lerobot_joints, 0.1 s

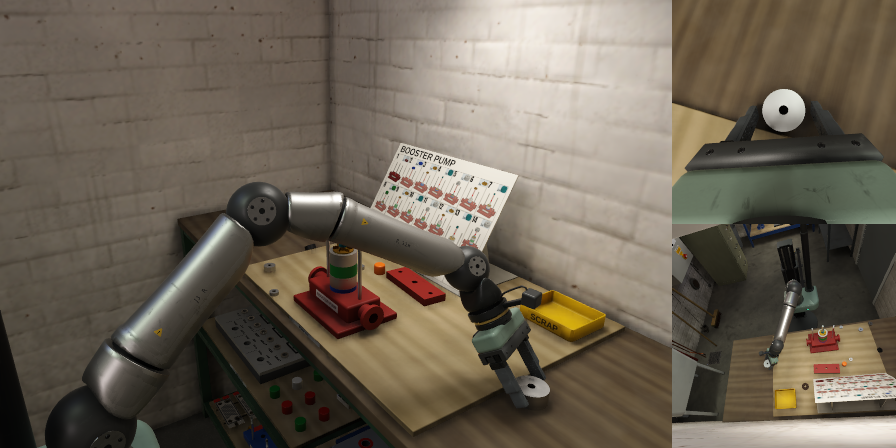R joints -12 44 -36 78 -7 44 62, 683 -223 23, 20 -54 -82, -94 -35 0, 76. Torso joints 321. Base. Camera 27 -688 597, 48 80 -35, 85 -52 -1
{"j1.pos": -12.2, "j2.pos": 44.4, "j3.pos": -36.5, "j4.pos": 78.4, "j5.pos": -6.5, "j6.pos": 43.6, "j7.pos": 62.0, "grip.pos": 69, "t1.pos": 321.4, "forward.pos": 0.0, "left.pos": 0.0, "turn_left.pos": 0.0}

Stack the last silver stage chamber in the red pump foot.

{"j1.pos": -12.1, "j2.pos": 44.4, "j3.pos": -36.4, "j4.pos": 78.2, "j5.pos": -6.5, "j6.pos": 43.7, "j7.pos": 61.9, "grip.pos": 47, "t1.pos": 321.4, "forward.pos": 0.0, "left.pos": 0.0, "turn_left.pos": 0.0}
